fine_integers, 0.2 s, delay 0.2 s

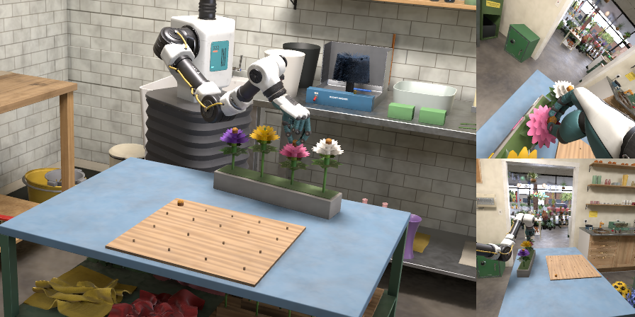R 656 -206 1104, 5 2 -100, 91 41 5, 9, tips 15 33 124, 24 57 125, 6 58 125, -10 43 56, -22 42 51. Base. Camera 1974 -1709 1702, -68 66 -32, 68 73 6
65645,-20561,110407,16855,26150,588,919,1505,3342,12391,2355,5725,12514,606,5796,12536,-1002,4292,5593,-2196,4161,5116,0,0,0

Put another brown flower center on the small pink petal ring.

65612,-20517,110268,16750,26237,593,1656,1485,2873,12409,2376,6200,12501,622,6239,12540,-1012,4317,5569,-2160,4166,5129,-9,-23,1
